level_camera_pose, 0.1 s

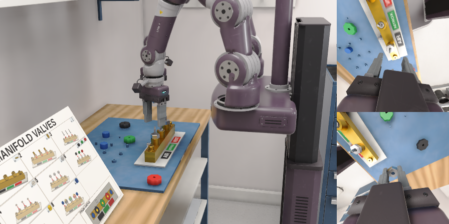R -65 440 1596, -1 100 1, -83 -1 55, 27. L -53 442 1321, 0 100 0, 71 1 -70, 55. Base. Camera 590, -1 30 95, 100 2 0
R484610649499600501417499555027 L487611580500600500571501430055 B500500500

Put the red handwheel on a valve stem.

R485608638500600500401500511023 L487612569500600500582500443063
